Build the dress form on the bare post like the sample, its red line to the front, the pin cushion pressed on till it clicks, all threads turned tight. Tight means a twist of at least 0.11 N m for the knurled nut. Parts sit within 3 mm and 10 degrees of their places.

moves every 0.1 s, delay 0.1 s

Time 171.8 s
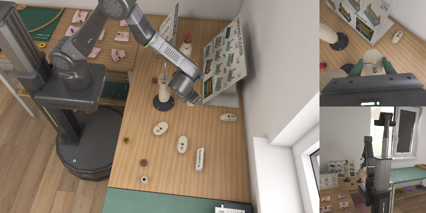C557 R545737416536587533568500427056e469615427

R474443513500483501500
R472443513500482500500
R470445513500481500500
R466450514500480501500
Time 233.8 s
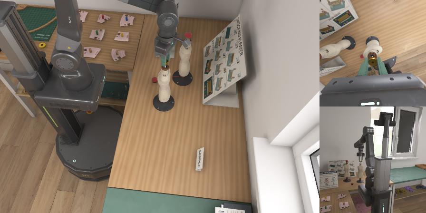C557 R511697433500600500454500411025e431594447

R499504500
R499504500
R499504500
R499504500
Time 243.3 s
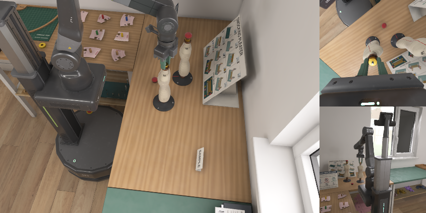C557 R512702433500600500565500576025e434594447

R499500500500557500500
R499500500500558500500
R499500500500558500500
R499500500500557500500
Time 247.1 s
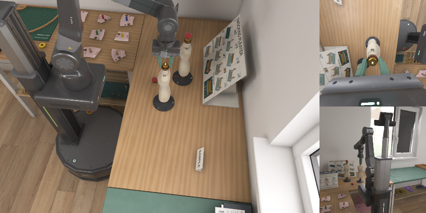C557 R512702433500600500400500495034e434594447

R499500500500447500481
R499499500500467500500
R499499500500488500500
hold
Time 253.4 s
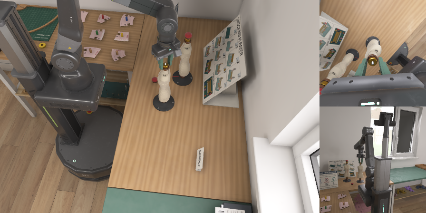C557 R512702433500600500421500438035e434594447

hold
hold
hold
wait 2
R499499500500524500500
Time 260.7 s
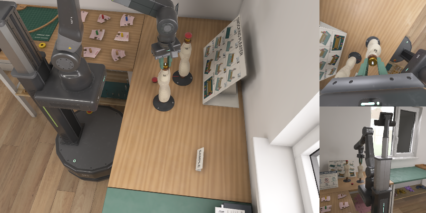C557 R512703433500600500405500470025e434594447

R499499500500554500500
R499499500500554500500
R499499500500554500500
R499499500500554500500
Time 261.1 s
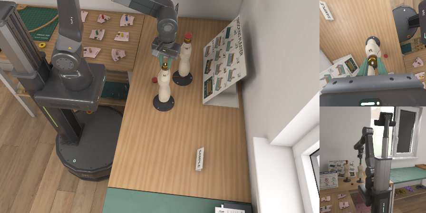C557 R512703433500600500413500549025e434594447

R499499500500554500500
R498499500500554500500
R498499500500555500500
R498499500501555500500
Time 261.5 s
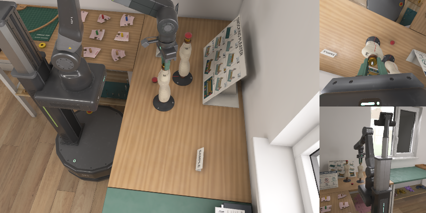C557 R512703433500600500476500597025e435595447

R498499500500554500500
R498499500500554500500
R498499500500554500500
R499499500500554500500
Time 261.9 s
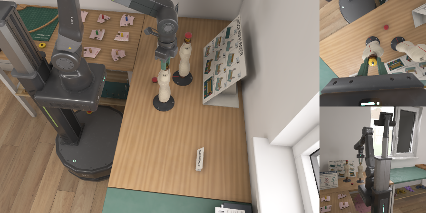C557 R512703433500600500555500583025e435595447

R499499500500554500500
R499499500500553500500
R499499500500545500500
R499499500500537500500
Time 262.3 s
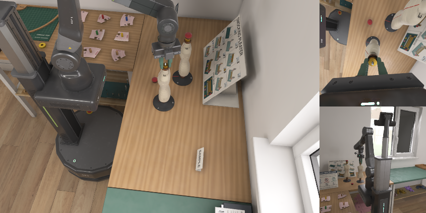C557 R512703433500600500598500519025e435595447

R499499500500534500500
R499499500500534500500
R499499500500533500500
R499499500500533500500
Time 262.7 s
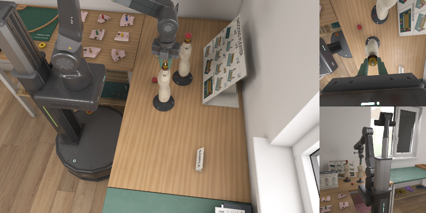C557 R512703433500600500595500469025e435595447

R499499500500534500500
R499499500500531500500
R499499500500519500500
hold
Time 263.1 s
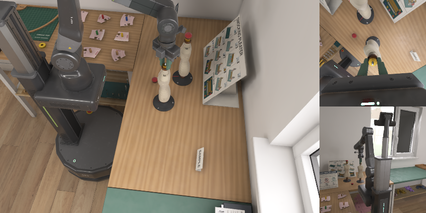C557 R511703433500600500572500430025e435595447

hold
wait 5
R499499500500501499514
hold
hold
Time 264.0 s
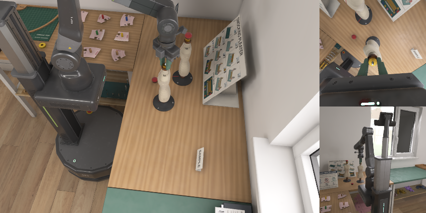C557 R511703433500600500570500428025e435595447

hold
R499498500
R499489500
R499478501
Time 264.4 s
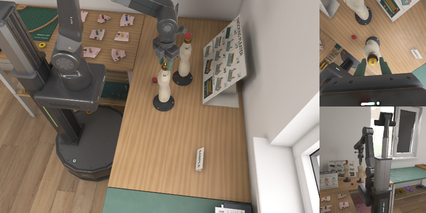C557 R511703433500600500569500428039e434594447

R501479507500498500500
R503488514501495499515
R505504523502492498500
R504519531502489498500
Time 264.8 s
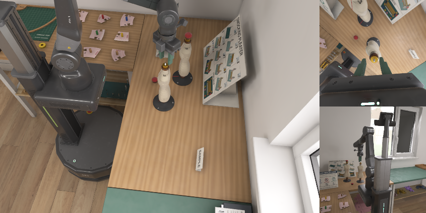C557 R512695436501600501572500430039e431593447

R498534536500485500500
R491544538499483501500
R487550534498485501500
R485554528498489501500
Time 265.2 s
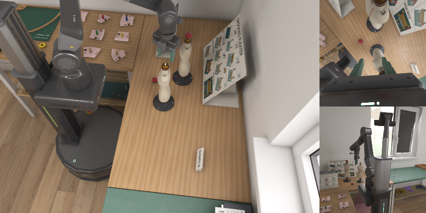C557 R512709451501600501585500447054e437595452

R483557524500492501500
R483558521500493500500
R483558518500494499500
R484558516501495500500
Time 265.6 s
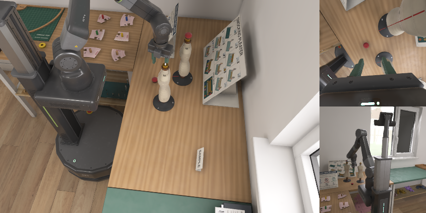C557 R505734462500600499591500460054e450602461

R487555512501496500500
R490550509
R493538505501499500500
R497527501
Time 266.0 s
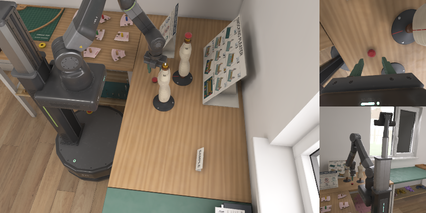C557 R500758468500600500594500465054e466614472

R499514499500499499500
hold
R499499500
hold
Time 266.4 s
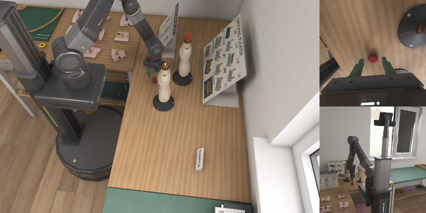C557 R499766468500600500594500466054e471619475

hold
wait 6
R500506500
R500512500500501500500
R500513500
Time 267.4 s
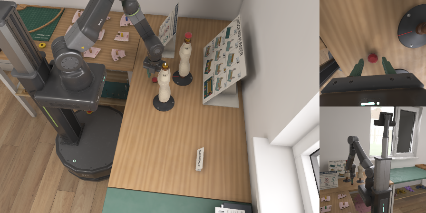C557 R499767468500600500594500466054e472620475

R499511500
R499508500
R499505499
R499502499
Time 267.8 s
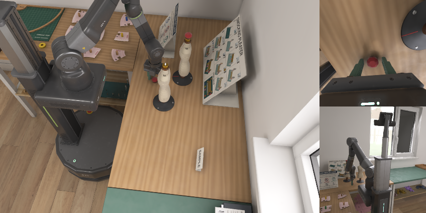C557 R500772469500600500594500465054e476624477

hold
hold
R499499500500500500467
hold
hold
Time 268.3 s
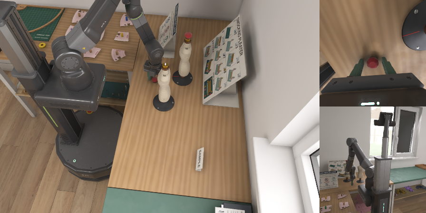C557 R500773469500600500594500465053e477625477

R499500499
hold
hold
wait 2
R499486499
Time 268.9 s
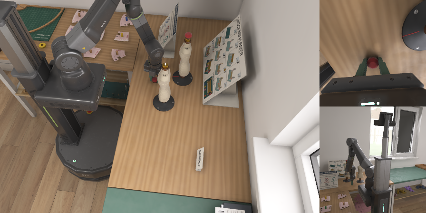C557 R500773469500600500594500465032e477625477

R500470498
R501455494
R504447490501501500500
R506441487501503500500
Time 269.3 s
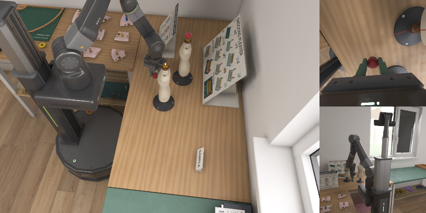C557 R500758467500600500594500465032e468616472

R508439484500503500500
R509439482500503500500
R510440480500503500500
R511441479500504500500
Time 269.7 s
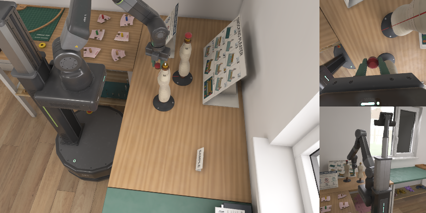C557 R504732460501600501592500461032e449601461

R512441477500505500500
R514443473500506500500
R514447470500508500500
R511457466500510500500
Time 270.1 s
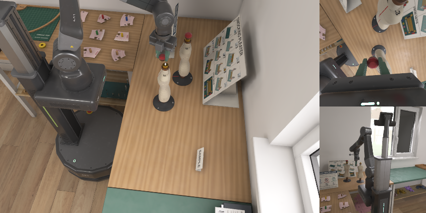C557 R510706449501600502589500453032e435595452

R506467464500511500500
R501481468499509501500
R498491475498507501500
R498498486
